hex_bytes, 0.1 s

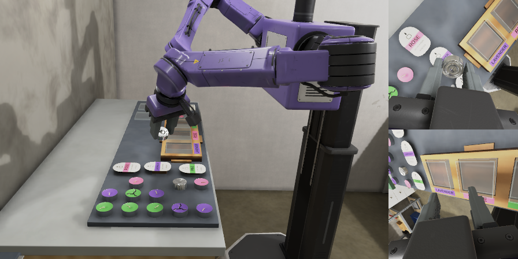R -39 327 1055, 4 84 -55, -5 55 83, 48. L -71 318 818, -17 86 48, 84 -13 53, 35. Base. Camera 454, 2 36 93, 100 -4 0

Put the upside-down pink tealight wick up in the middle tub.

81A7EF7B28E47F97FD7D98828658477B18C9842A89800800800
